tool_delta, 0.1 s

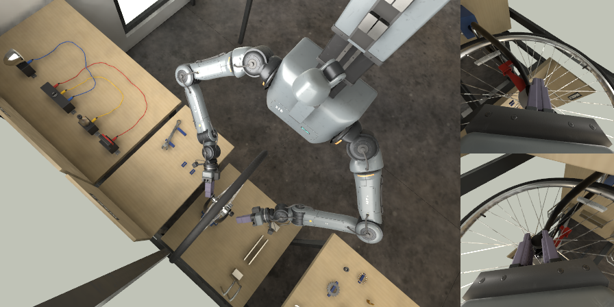R 53 1357 187, 0 47 -88, 37 82 44, 22. L 198 1356 64, -87 47 -13, -38 -82 -44, 0. Base. Camera 1458, 11 95 28, 99 -11 0

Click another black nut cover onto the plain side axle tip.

R500500498500500501478 L496500503500500500501 B500500500
